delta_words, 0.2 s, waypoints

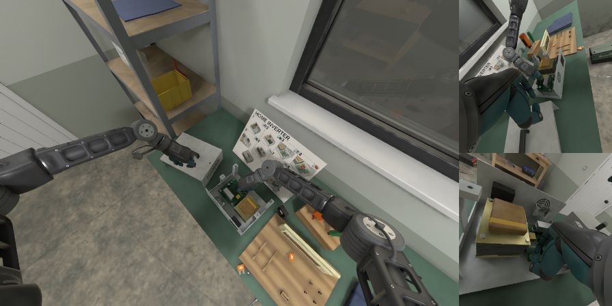R 84 789 245, 0 100 -3, -99 -1 -17, 0, tips 17 36 106, 19 54 108, 7 44 66, -10 41 59. L -189 596 293, 0 100 -1, -98 0 20, 5, tips 18 -32 106, 18 -62 107, 7 -44 74, -10 -40 66. Base. Head 11 59. Camera 827, 0 86 52, 100 0 0

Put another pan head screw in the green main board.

R down 1t500503499i501496498m500500500r500500500 L right 0 open 1t500500500i501500500m500500500r500500499 B500500500 E500500
